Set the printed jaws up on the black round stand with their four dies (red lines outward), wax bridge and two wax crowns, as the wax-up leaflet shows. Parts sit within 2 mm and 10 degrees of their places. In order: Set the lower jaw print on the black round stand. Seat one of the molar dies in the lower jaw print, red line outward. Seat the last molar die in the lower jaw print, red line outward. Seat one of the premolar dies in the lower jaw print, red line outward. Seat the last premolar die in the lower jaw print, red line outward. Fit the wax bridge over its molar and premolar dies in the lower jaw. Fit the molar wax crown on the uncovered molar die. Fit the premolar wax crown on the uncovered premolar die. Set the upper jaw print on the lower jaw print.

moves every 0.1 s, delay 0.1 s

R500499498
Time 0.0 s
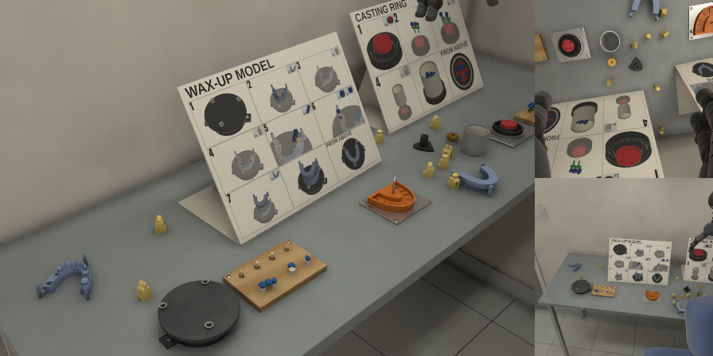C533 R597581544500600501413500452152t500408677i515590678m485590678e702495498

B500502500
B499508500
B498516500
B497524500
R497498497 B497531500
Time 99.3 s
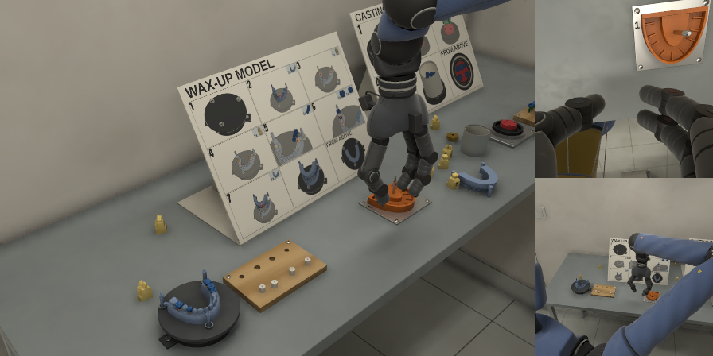C533 R557637459509599494585496552035t500469677i515526678m485526678e654519445

R546498533502507501500t500505499i500497499m500497499e542514494
R545498532502507501500t500512497i500493498m500493498e539515493
R545498532502508500500t500501500i500501500m500501500e537516493
R545498532502508500500t500499501i500503501m500503501e535516492
R546498532503507501500e534516491
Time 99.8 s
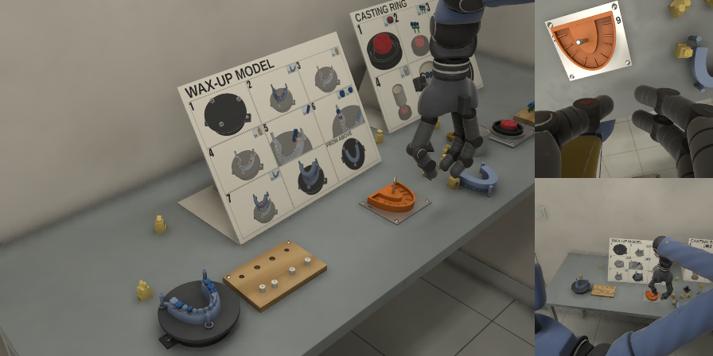C533 R581637477505600495592498540020t500478675i515520677m485520677e676527441

R546498532503507501500e532517492
R546499533503507500500e529517493
R545502532502507500500e526518494
R538507528502507500500
R530514521503507500500
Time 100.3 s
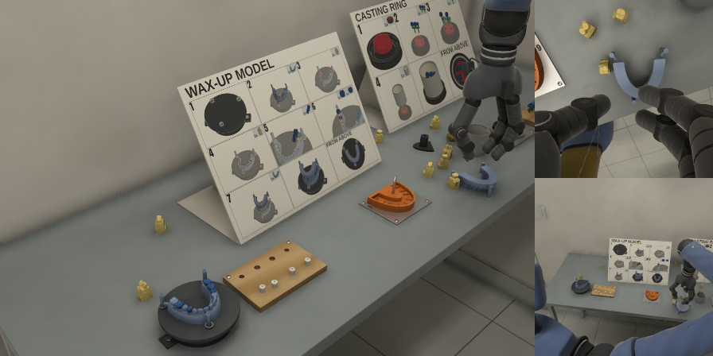C533 R603637493502600497596499529028t500474677i515525678m485524678e693536437

R519517513503507500500
R509516506502506500500
R502510501502504500500
hold
R499498499
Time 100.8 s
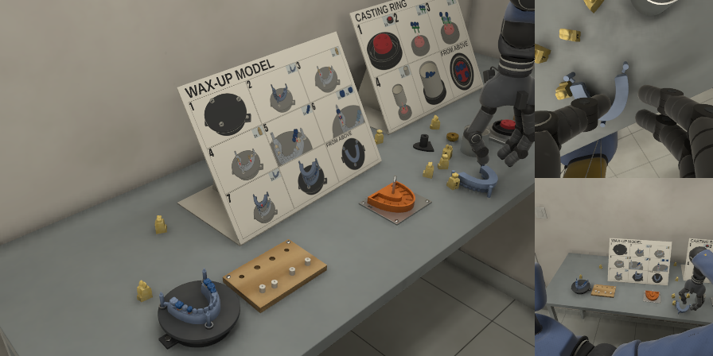C533 R614646501500600499599500517028t500474677i515525678m485524678e700544437

hold
hold
hold
R499507500
R498515500
R498519500
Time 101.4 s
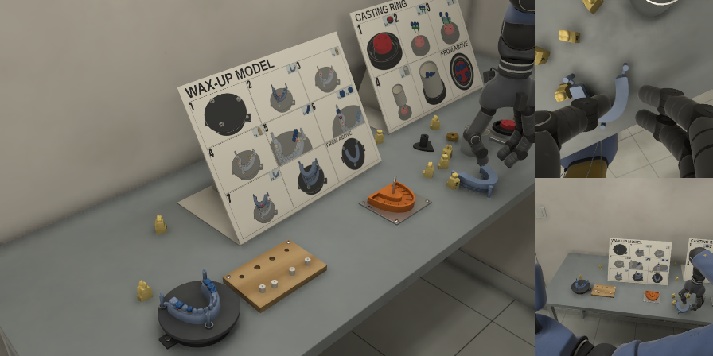C533 R614647502500600500599500517028t500474677i515525678m485524678e700545438

R499517500
R500513499
R500508498
R499503498
hold
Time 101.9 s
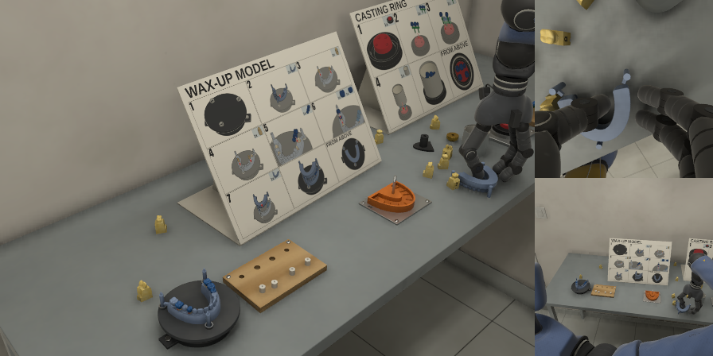C533 R614656502500600500599500517028t500474677i515525678m485524678e701549440

hold
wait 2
Rt500504500i500496500m500496500
Rt500505500m500495500
Rt500505500i500495500m500495500
Rt500505500i500495500m500495500
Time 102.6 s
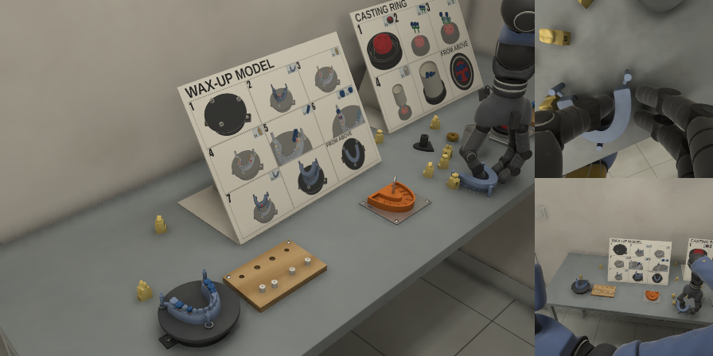C533 R613656502500600500599500517021t500478677i515522678m485521678e701549440

Rt500505500i500495500m500495500
Rt500505500i500495500m500495500
Rt500505500i500495500m500495500
Rt500502499i500499499m500498499
Rt500504498i500497498m500496498
Rt500507496i500495497m500494497
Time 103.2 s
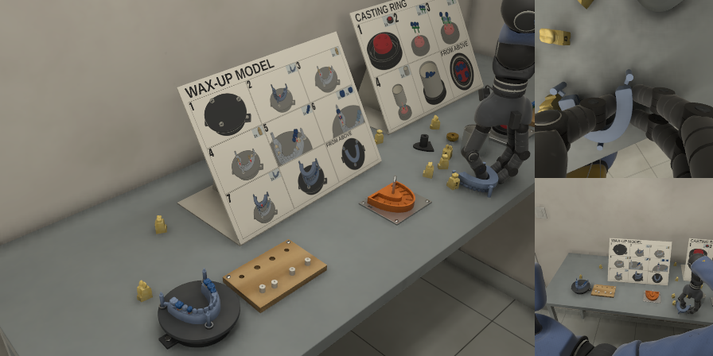C533 R613656502500600500599500517012t500482677i515517678m485516679e701549440

Rt500508497
hold
hold
Ri500495499
hold
hold
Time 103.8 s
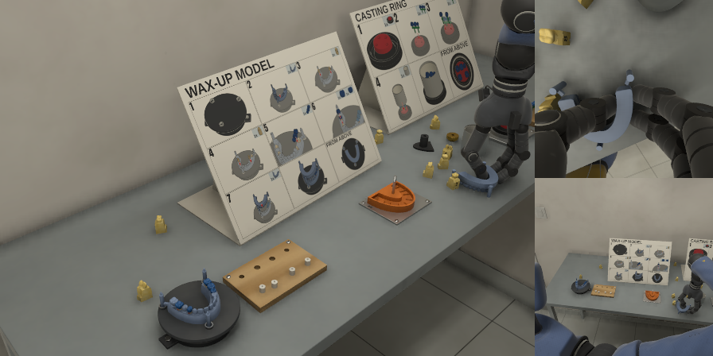C533 R613656502500600500599500517011t500483676i515517677m485516678e701549440

R500497499
hold
hold
hold
R499493498
R499486498
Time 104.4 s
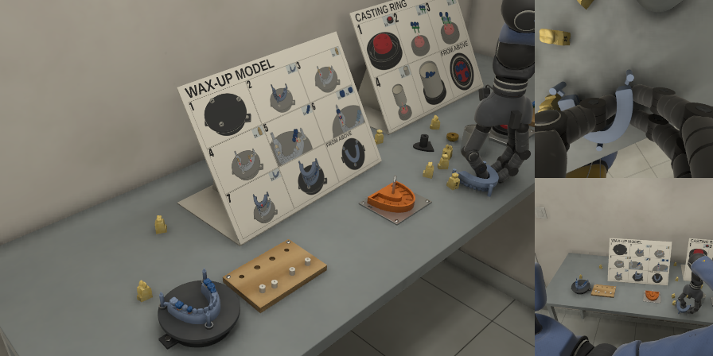C533 R614656502500600500599500517011t500483676i515517678m485516678e701549440

R499478499
R499472498
R493464495
R485460490500499500500
R471469480500497499500e484479499
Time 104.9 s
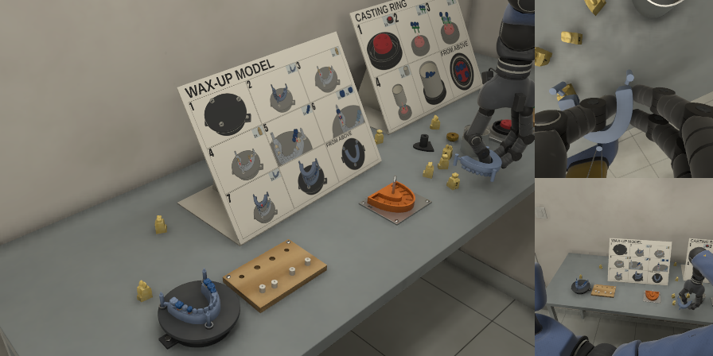C533 R613644501500600500599500517011t500483676i515517678m485516678e700545438

R460483472499497499500e478480504
R453493468499497500500e475484508
R452498468499497500500e475487509
R452499467500497500500e474488510
R451499467500497501500e472489510
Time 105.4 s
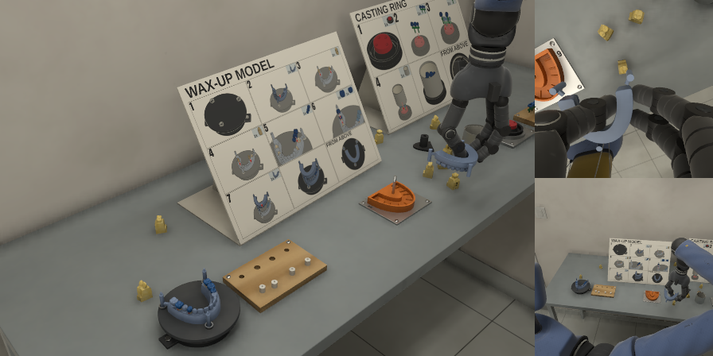C533 R595636490501600500598499521011t500483676i515517678m485516678e689534439

R451498467499497501500e471489510
R452499467499497501500e469490510
R452499467499497501500e467490510
R452499467499497501500e465490510
R451499467500498501500e463490510
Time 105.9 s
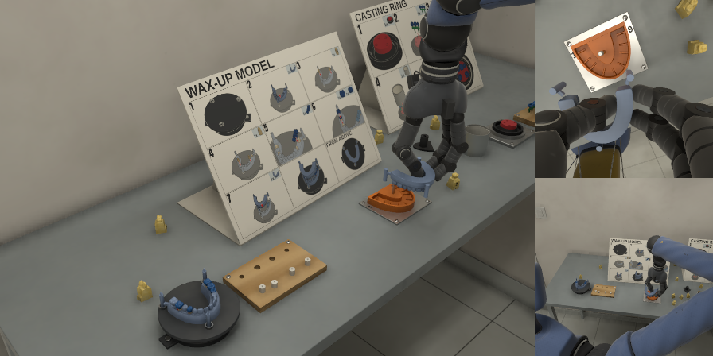C533 R568636471501600501596498527011t500483676i515517678m485516678e671526443

R451499467500498501500e462491509
R452499467499497501500e460492508
R452499467499497501500e459493507
R451499467499497501500e457494506
R451499467499497501500e456494505
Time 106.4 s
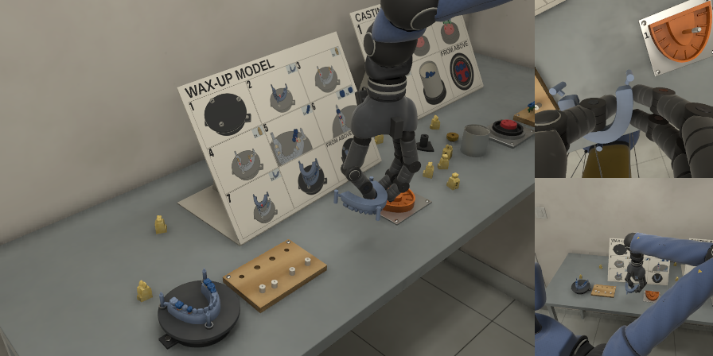C533 R544636454502600501595498532011t500483676i515517678m485516678e648519446

R451498468500497501500e455495504
R452499468500497501500e454496502
R452499467499497501500e454497501
R451499467499497501500e453498499
R451499468500497501500e452498497
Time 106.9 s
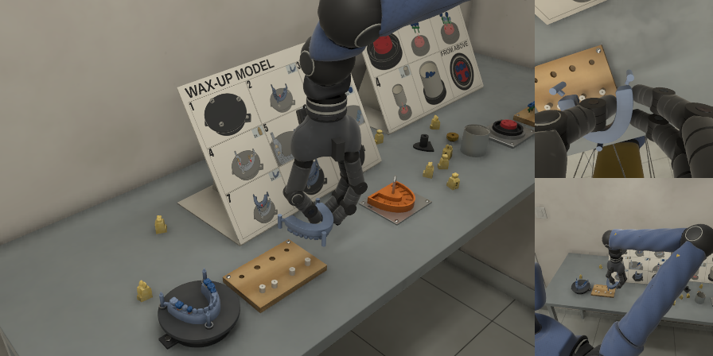C533 R519636437502600500593498537011t500483676i515517678m485516678e622515446

R452499467500497501500e451499495
R452498467500497501500e452500494
R452499468499497501500e452501492
R453499469499497500500
R457499470500497500500
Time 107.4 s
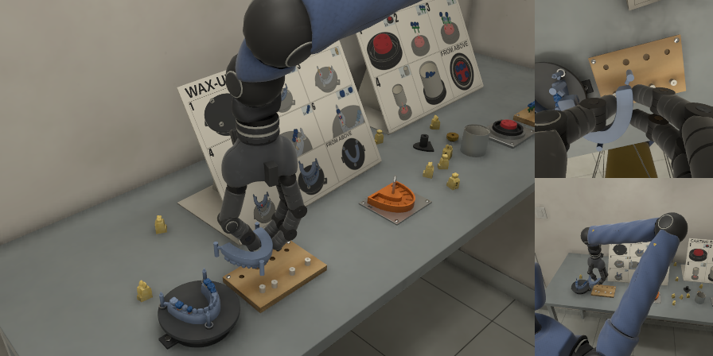C533 R494636420502600500591498542011t500483676i515517678m485516678e595513441

R464501475500497501500
R473503481500498501500
R483505488500498501500
R490507492500498501500
R496505496
